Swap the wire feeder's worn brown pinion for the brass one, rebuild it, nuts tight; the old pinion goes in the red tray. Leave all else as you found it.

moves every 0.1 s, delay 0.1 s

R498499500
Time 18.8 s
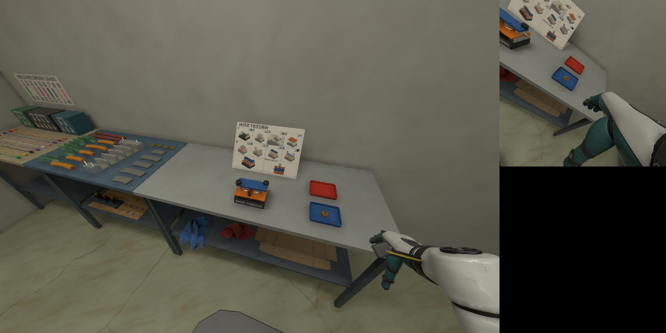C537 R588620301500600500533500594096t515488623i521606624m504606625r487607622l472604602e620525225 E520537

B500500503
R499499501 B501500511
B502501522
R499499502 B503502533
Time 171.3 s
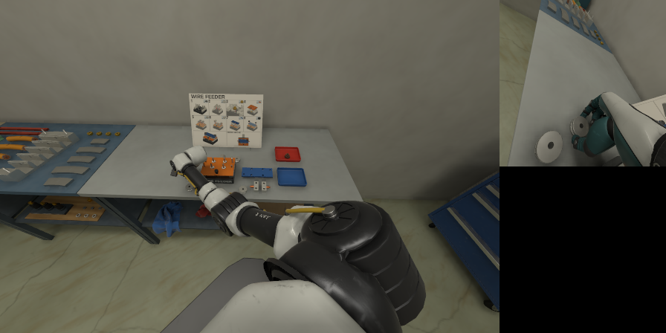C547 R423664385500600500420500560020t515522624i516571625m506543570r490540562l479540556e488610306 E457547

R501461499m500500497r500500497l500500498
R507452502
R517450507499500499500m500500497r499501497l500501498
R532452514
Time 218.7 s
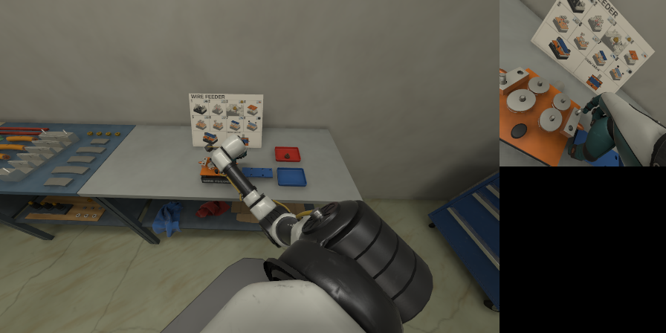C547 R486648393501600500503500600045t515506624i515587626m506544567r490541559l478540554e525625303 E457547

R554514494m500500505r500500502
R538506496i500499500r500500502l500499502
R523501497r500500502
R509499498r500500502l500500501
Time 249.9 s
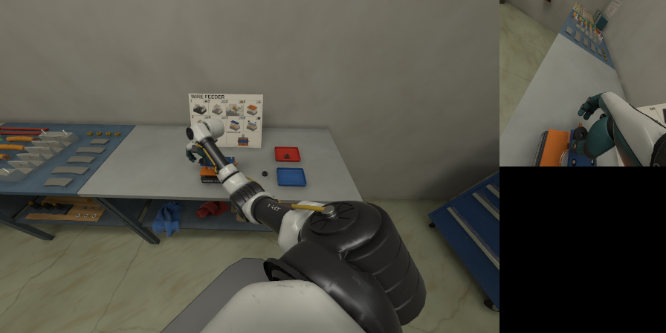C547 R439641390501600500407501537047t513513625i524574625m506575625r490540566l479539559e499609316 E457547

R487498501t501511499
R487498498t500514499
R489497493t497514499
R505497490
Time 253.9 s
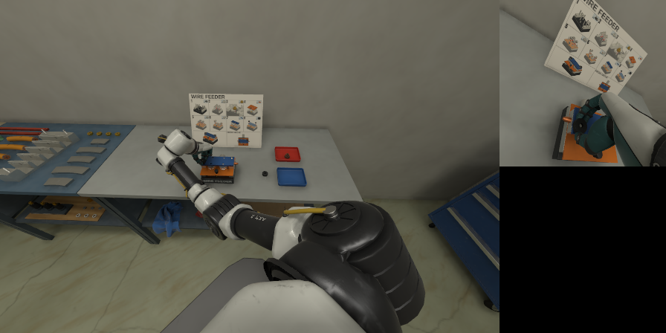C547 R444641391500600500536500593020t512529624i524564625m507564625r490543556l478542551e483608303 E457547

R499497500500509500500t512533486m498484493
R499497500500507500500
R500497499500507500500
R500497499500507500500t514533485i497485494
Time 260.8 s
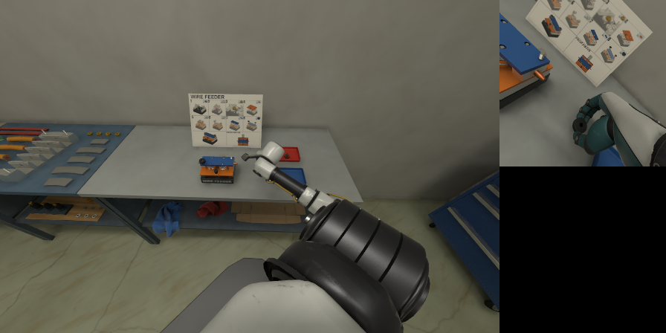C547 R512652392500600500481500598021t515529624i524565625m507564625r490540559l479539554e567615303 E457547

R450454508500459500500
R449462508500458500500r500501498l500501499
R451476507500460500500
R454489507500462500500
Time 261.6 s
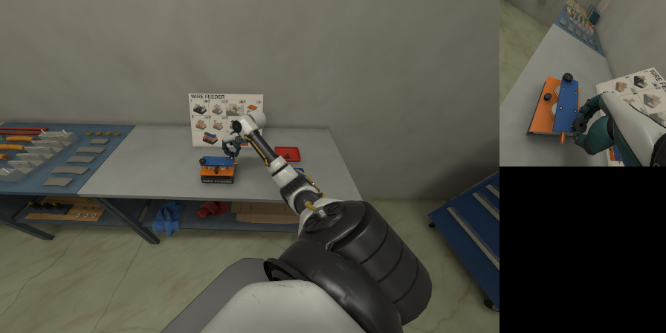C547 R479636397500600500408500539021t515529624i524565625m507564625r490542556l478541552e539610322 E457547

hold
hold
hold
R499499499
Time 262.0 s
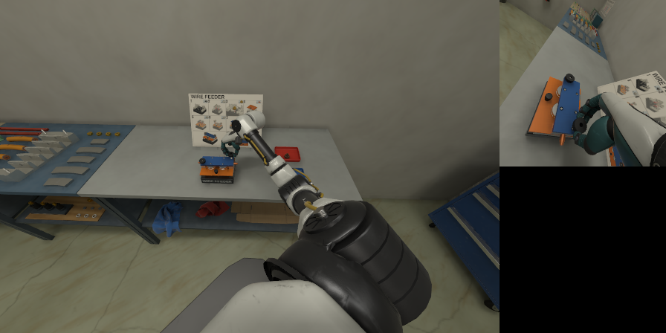C547 R478636397500600500407499537021t515529624i524565625m507564625r490542556l478541552e537610323 E457547

hold
hold
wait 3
R501497498
hold
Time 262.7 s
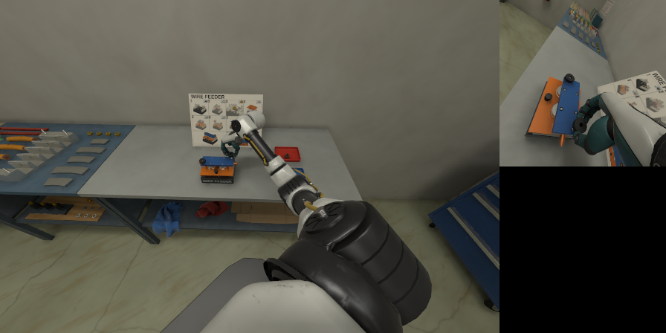C547 R478637397500600500407499537021t515529624i524565625m507564625r490542556l478541552e537610323 E457547

hold
hold
R500499498
hold
R500500499
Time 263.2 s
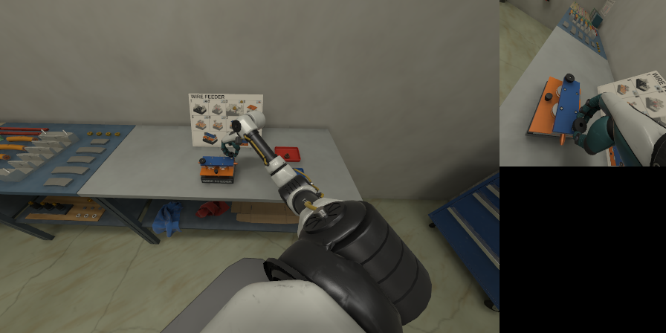C547 R478637397500600500407499537021t515529624i524565625m507564625r490542556l478541552e537610322 E457547

R500501499
R500502499
R500503498500499499500
R500503498
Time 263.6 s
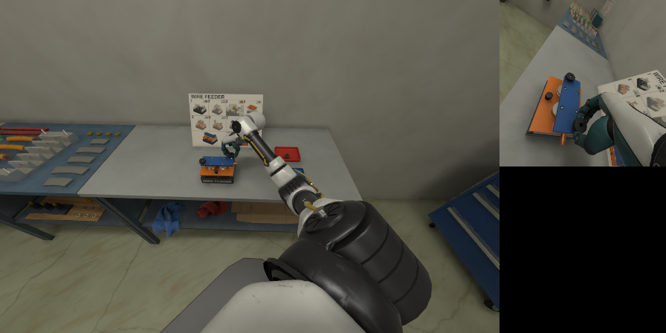C547 R478638397500600500407500537021t515529624i524565625m507564625r490542556l478541552e537610322 E457547

R500503498500500500500
R500502499
hold
hold
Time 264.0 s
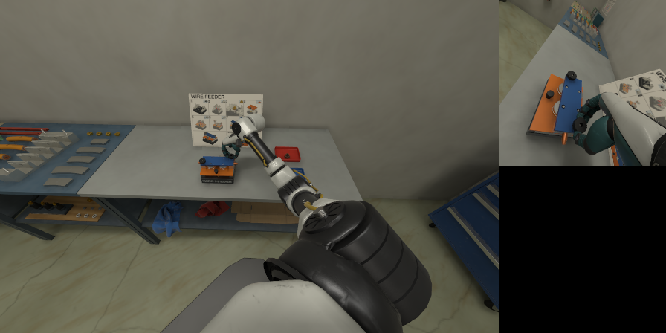C547 R478640397500600500407500537021t515529624i524565625m507564625r490542556l478541552e537611322 E457547

R501499498t502515496i499492498m499493498r500501500l500500499
Rt501505499i500497499m500498499l500500499
Rt500499500i500501500m500501500r500499500l500500501
Rt500497500i500503500m500503500r500499500l500500501
Rt500495500i500505500m500504500
Rt500492500i499508500m500509500r500500503l500500502
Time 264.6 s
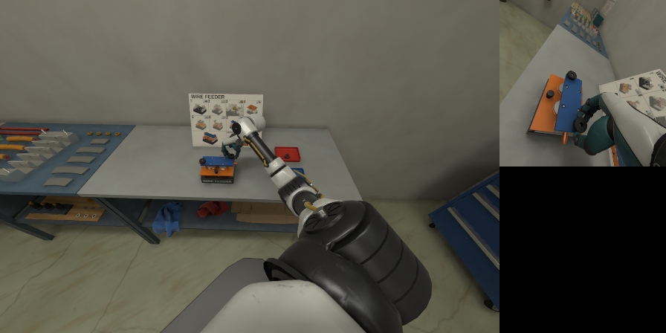C547 R478640397500600500407500537026t515527624i524568625m506567625r490542556l478541552e537611322 E457547

Ri499506500r500499504l501498505
Ri500503500m500504500r500499507l501499504
R497497498l500500502
R488497497r500500504l500500502
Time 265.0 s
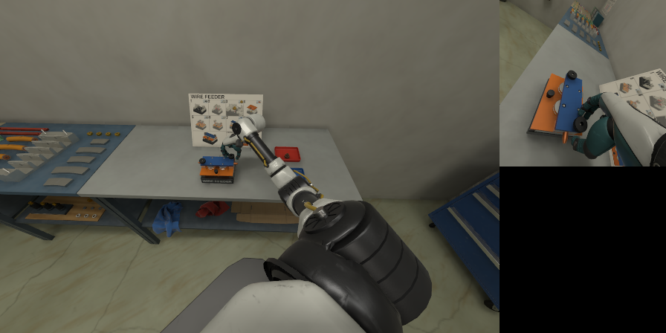C547 R478640397500600500407500537040t515520624i524575625m507575625r490540562l478540556e537611322 E457547

R479497495
R478498496r500500502
R482498498t500503500l500500502
R486498503t500507500
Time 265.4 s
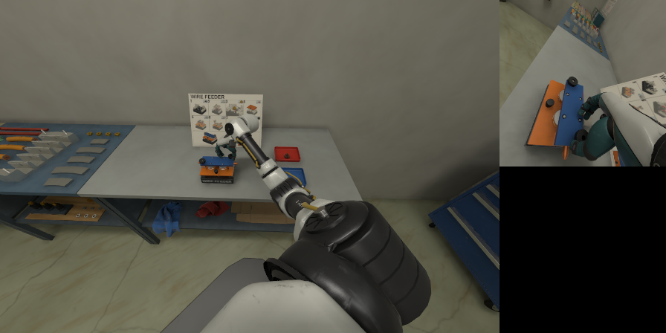C547 R471640396500600500407500537048t515512624i524575625m507575625r490540565l478540558e530612321 E457547

R488498508t499510500l501500501
R492498512t497512500l501499501
R497498515t494512499
R505499515t491508499
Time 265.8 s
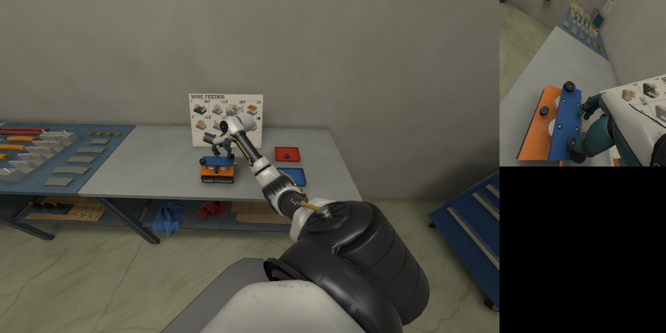C547 R467640399500600500407500537039t522520625i524575625m507575625r490540566l479539560e524611323 E457547

R511499512t490502499
R515499506t492497500
R516499501t494493501
R514499494t497490501
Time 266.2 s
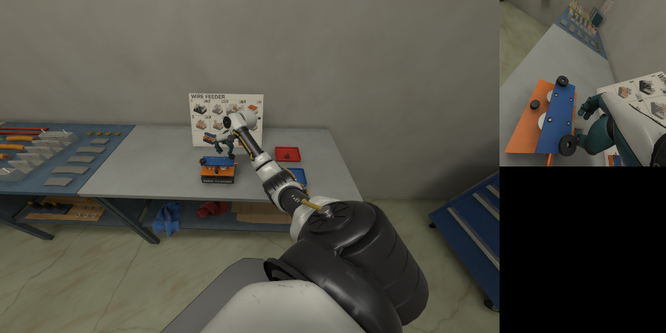C547 R471639403500600500407500537030t512530623i524575625m507575625r490540566l479539560e525608325 E457547

R512499490t500488501
R507500486t503489501
R503499484t505491501
R497499484t507494501
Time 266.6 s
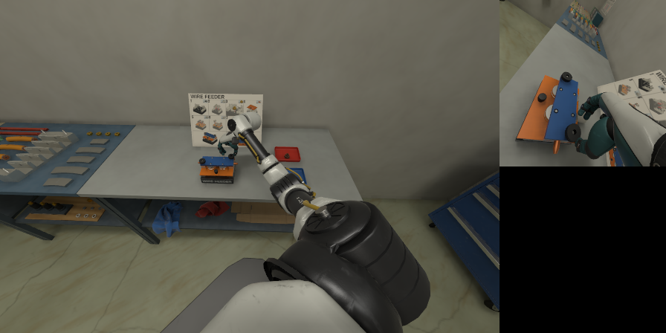C547 R474640400500600500407500537041t507519623i524575625m507575625r490540566l479539560e530610323 E457547

R491499487t509498501
R487498491t509501501
R485498496t508505501
R486498502t505508500
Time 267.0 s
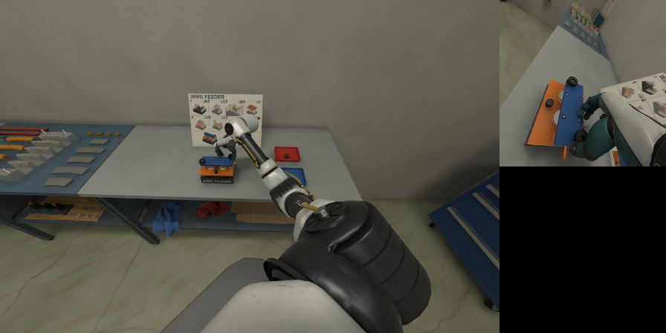C547 R471640396500600500407500537049t516510625i524575625m507575625r490540566l479539560e530612321 E457547

R488499507t502510500
R493499511t499510500
R498498513t496510499
R505498513t493508499
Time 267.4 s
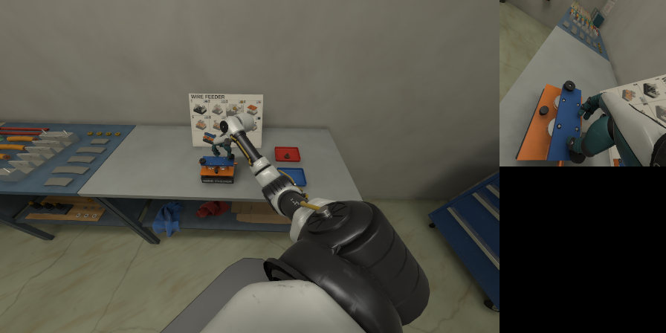C547 R467640399500600500407500537041t524519625i524575625m507575625r490540566l479539560e524611323 E457547

R510499512t491503499
R515499508t489498500
R517499502t490493501
R516500495t493490501
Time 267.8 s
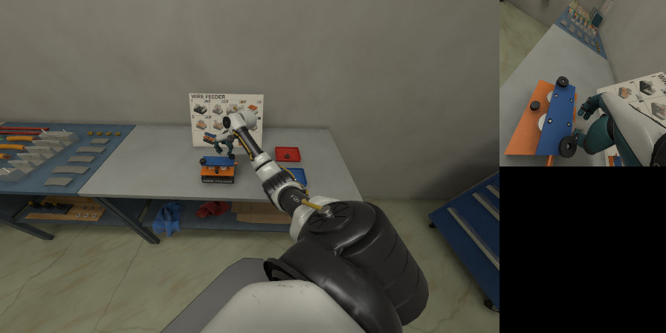C547 R471639403500600500407500537029t515530623i524575625m507575625r490540566l479539560e525608325 E457547

R513500490t497487502
R508500485t501487502
R503499484t504489501
R496499485t506493501
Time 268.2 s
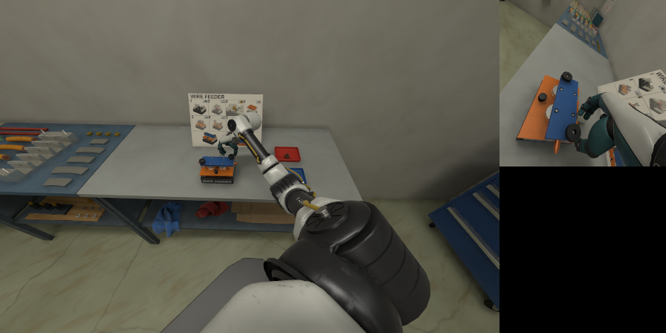C547 R474640400500600500407500537041t507518624i524575625m507575625r490540566l479539560e530610323 E457547

R491499487t508497500
R487498491t507501500
R486498497t506505500
R487498503t505508500
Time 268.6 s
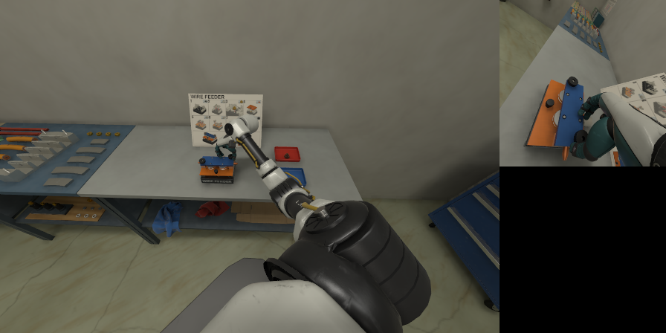C547 R471640396500600500407500537050t514510624i524575625m507575625r490540566l479539560e530612321 E457547

R489498507t502510500
R493498511t499512500
R498498514t496512499
R504498514t492510499
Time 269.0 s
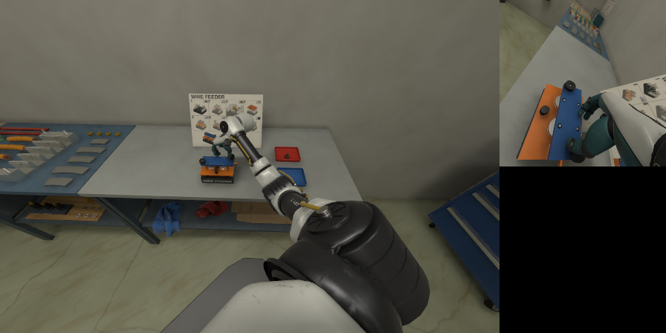C547 R467640399500600499407500537042t524517625i524575625m507575625r490540566l479539560e524611323 E457547

R510499513t490504499
R515499508t490499500
R517499502t491494501
R516500495t494491501
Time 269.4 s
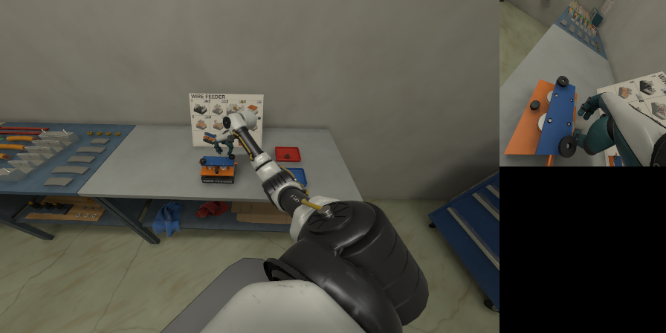C547 R471640403500600500407500537030t515530623i524575625m507574625r490540566l479539560e525608325 E457547

R513500490t497488502
R508500486t501487502
R503499485t504489502
R500499489t507493501
